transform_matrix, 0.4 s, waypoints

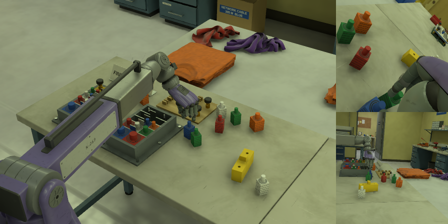R 685 266 94, 0 -1 -100, 53 -85 0, 8, tips 15 28 122, 15 67 123, 6 36 86, -9 32 79, -18 32 71. Base. Camera -58 -935 1115, 39 72 -58, 87 -50 -3
matrix: 0.851 0.525 -0.002 0.685 0.525 -0.851 -0.007 0.266 -0.005 0.005 -1.000 0.094; gripper: 0.008; thumb: 0.015 0.028 0.122; index: 0.015 0.067 0.123; middle: 0.006 0.036 0.086; ring: -0.009 0.032 0.079; little: -0.018 0.032 0.071
base: 0.000 0.000 0.000

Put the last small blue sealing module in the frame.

matrix: 0.858 0.514 0.000 0.686 0.514 -0.858 0.004 0.267 0.002 -0.003 -1.000 0.071; ring: -0.009 0.031 0.078
